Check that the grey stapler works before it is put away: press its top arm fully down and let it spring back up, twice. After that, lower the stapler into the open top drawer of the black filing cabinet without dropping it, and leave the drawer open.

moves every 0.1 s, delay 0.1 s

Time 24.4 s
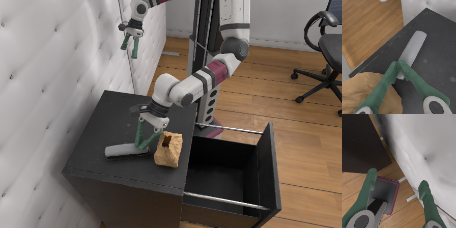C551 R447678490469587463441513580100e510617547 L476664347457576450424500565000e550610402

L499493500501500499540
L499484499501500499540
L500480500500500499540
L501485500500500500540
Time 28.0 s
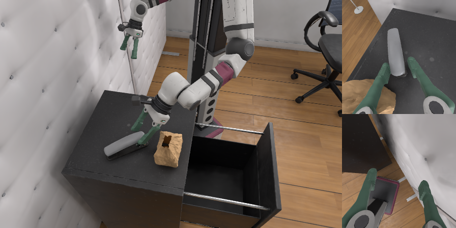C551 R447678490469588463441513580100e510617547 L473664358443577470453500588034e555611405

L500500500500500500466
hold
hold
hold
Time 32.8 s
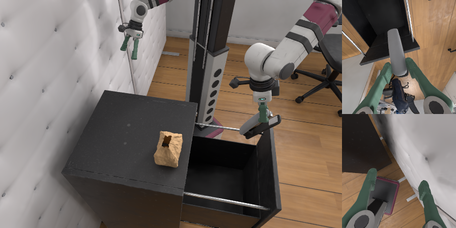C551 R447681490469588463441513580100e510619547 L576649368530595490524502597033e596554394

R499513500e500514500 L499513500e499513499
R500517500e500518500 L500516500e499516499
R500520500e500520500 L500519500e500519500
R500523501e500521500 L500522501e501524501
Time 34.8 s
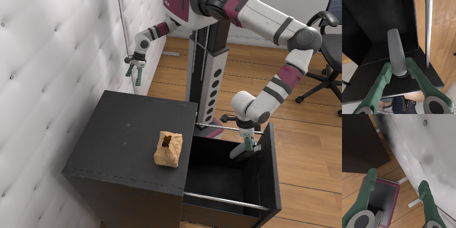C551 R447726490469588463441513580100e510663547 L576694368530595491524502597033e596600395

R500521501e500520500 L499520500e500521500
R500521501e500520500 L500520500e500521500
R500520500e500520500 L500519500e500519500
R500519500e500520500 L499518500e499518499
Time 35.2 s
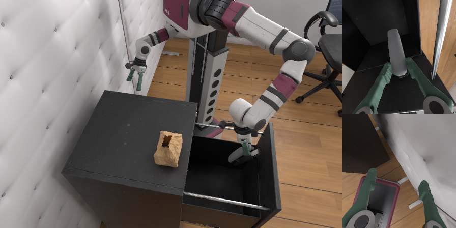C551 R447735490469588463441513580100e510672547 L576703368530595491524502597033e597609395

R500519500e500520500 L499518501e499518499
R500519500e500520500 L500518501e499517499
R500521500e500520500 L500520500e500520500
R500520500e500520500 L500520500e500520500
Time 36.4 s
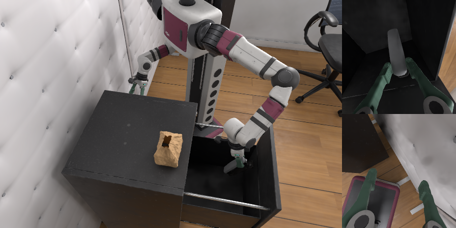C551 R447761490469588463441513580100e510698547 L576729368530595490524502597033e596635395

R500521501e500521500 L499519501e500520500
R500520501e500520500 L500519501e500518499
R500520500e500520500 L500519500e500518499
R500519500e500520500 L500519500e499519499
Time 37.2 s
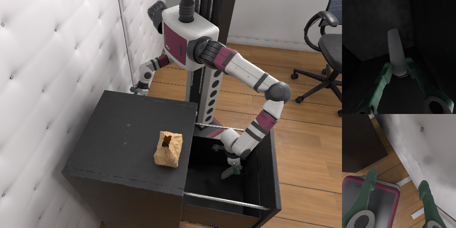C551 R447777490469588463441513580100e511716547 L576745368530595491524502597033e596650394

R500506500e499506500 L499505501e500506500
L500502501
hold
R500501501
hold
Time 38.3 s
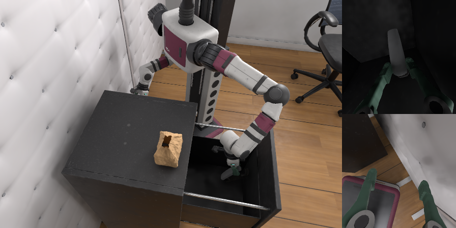C551 R447779490469588463441513580100e510717547 L576747368530595491524502597033e596653394

R500504500e501506500 L500503500e499502499
R500504500e501505500 L500503501e499503499
R500504500e500504500 L500503500e500504500
R500505500e500505500 L500503500e500504500
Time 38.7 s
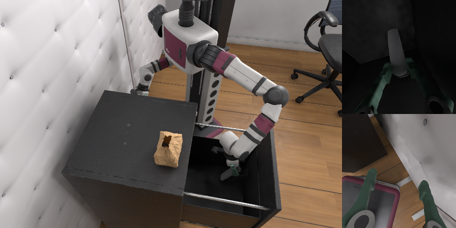C551 R447781490469588463441513580100e510719547 L576749368530595491524502597033e596654394

R500505500e500505500 L500504500e500504500
R500504500e500505500 L500504500e500504500
R500499500e500499500 L500499500e500499500
L500499500
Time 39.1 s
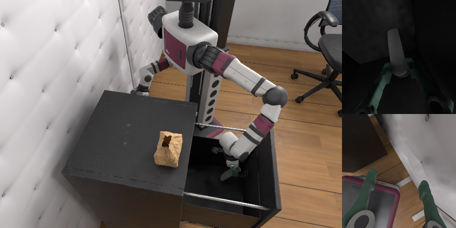C551 R447782490469588463441513580100e510720547 L576749368530595490524502597033e595654394

hold
hold
hold
L500500500500500500523
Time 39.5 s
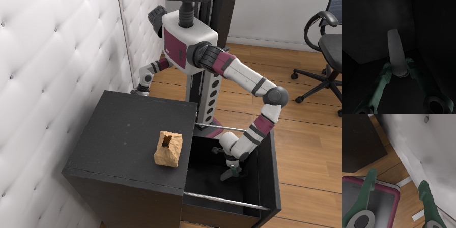C551 R447781490469588463441513580100e510720547 L576750368530595491524502597033e596654394

hold
hold
hold
hold
hold
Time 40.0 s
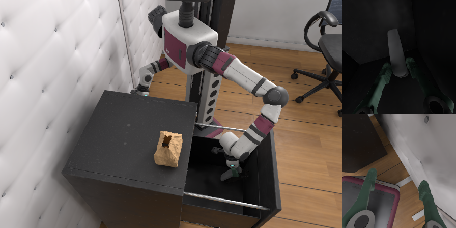C551 R447781490469588463441513580100e510720547 L576750368530595491524502597044e596655394

hold
hold
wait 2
L499499500
L495493498501500499500
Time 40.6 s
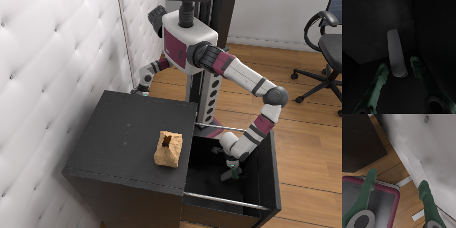C551 R447781490469588463441513580100e510720547 L576749368530595491524502597056e596654394

L490486496502499497500
L487479491503499496500
L486474485503500495500
L486469479501500494500
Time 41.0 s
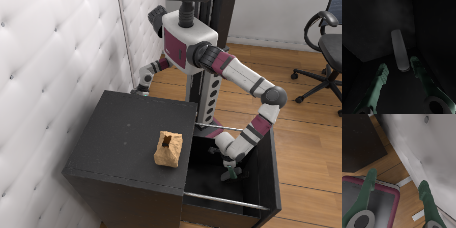C551 R447781490469588463441513580100e510720547 L571741364535593494524497597056e591651390

L486466475500500495500
L486464472500500495500
L488463472500500496500
L490462473499500497500
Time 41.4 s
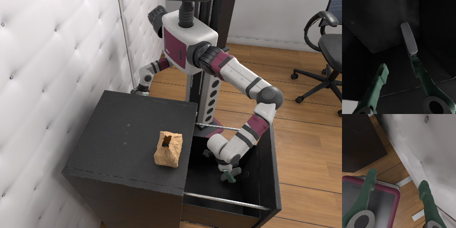C551 R447781490469588463441513580100e510720547 L565725352542591495523495597056e585647385

L490461474
L491460475498500498500
L492459475498500499500
L493459476497500500500
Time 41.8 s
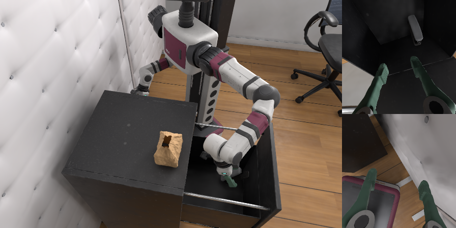C551 R447781490469588463441513580100e510720547 L561707341543590493523497597056e580643383

L494459477497501501500
L494458478496501502500
L495457480496501502500
L496459482495501503500
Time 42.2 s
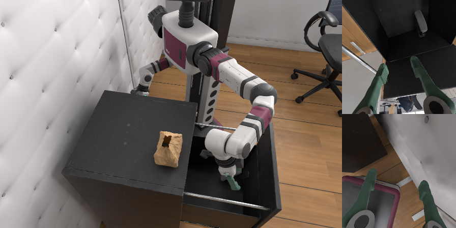C551 R447781490469588463441513580100e510720547 L558689332540591488524502597056e577640381

L497463484495502504500
L498469487496502503500
L499476490497501502500
L499488494498500501500
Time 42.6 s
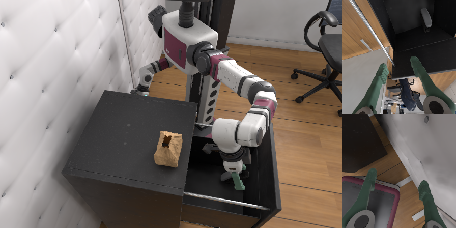C551 R447781490469588463441513580100e510720547 L557675326535592482526509596056e574638381

L500497498
hold
hold
hold
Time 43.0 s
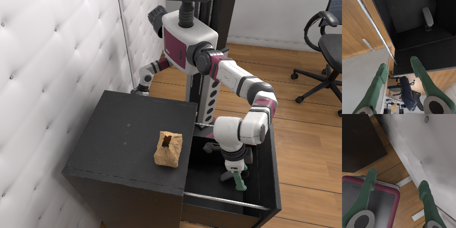C551 R447781490469588463441513580100e510720547 L557674326534592482525510596056e574638380

hold
hold
hold
hold
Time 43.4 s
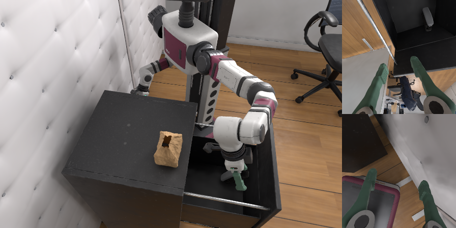C551 R447781490469588463441513580100e510720547 L557674326535592481525510596056e574638380

hold
hold
hold
hold
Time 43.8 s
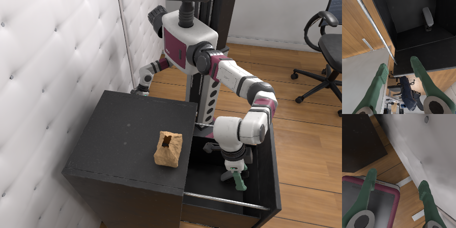C551 R447781490469588463441513580100e510720547 L557674326535592481525510596056e574638380

done
